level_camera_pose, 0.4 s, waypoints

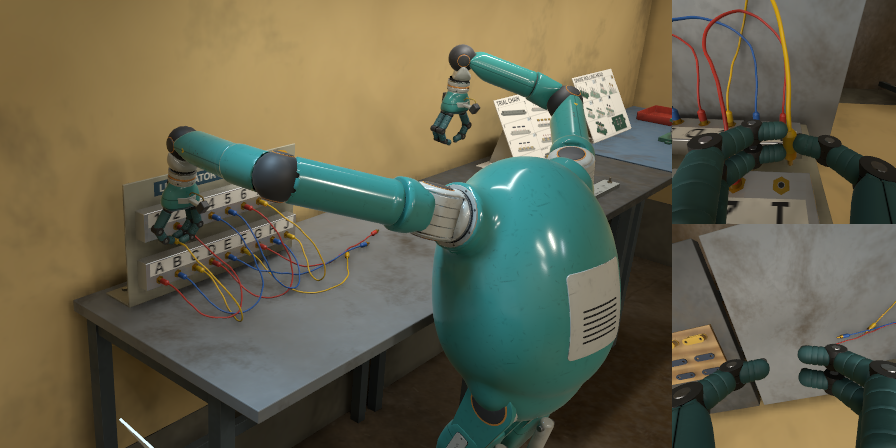R 343 558 2101, -3 100 4, -77 0 -63, 24, tips 0 -21 129, 12 20 130, -12 20 130. L -318 679 1604, -11 99 10, -67 0 -75, 4, tips 0 16 131, 12 -5 132, -12 -5 133. Base. Camera 861, 2 36 93, 100 -5 0
R586639775497600504423500437024t500500500i500500500m500500500 L420670651489599510433500425004t500500500i500500500m500500500 B500500500

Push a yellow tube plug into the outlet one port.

R586640775497600504423500437024 L416670657493599508425500434000t500482489i500515490m500516489
